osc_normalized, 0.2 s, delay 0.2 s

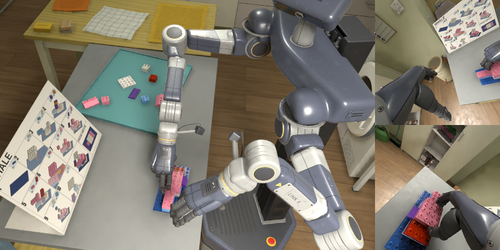R 442 167 64, 0 1 -100, 28 96 1, 58, tips 16 10 124, 24 82 125, 6 82 125, -10 43 56, -22 41 51. L 390 405 281, 0 0 -100, -100 0 0, 96, tips 15 12 123, 21 -106 124, 4 -106 125, -13 -107 122, -28 -104 102. Base. Camera 508 793 1034, -13 -66 -74, -99 13 5

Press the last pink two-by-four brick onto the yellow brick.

[0.000, 0.000, 0.008, 0.000, 0.000, 0.000, -0.35, 0.000, -0.021, 0.001, 0.004, 0.019, 0.001, 0.000, 0.018, 0.003, 0.000, 0.000, 0.000, 0.000, 0.000, 0.000, 0.000, 0.000, 0.000, 0.000, 0.000, 0.000, -1.00, 0.000, 0.000, 0.000, 0.000, 0.000, 0.000, 0.000, 0.000, 0.000, 0.000, 0.000, 0.000, 0.000, 0.000, 0.000, 0.000, 0.000, 0.000]
